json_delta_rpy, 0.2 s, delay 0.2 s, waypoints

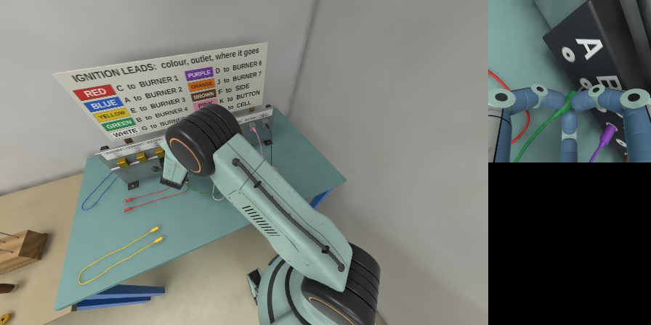R 601 297 884, 69 4 -72, 38 -87 32, 10, tips 0 -14 132, 10 5 131, -12 7 132. Base. Camera 40 181 1547, 57 -24 -78, -38 -92 0

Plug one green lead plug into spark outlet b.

{"arm": {"position": {"x": 6.3, "y": -0.5, "z": 0.0}, "rotation": {"roll": 0.3, "pitch": -0.5, "yaw": 0.3}, "grip": 0.00, "thumb": {"thumb_x": 0.0, "thumb_y": 6.9, "thumb_z": -5.0}, "index": {"index_x": 0.2, "index_y": 0.0, "index_z": 0.5}, "middle": {"middle_x": 5.9, "middle_y": -7.2, "middle_z": -6.0}}, "base": {"forward": 0.5, "left": 0.0, "turn_left": 0.0}}
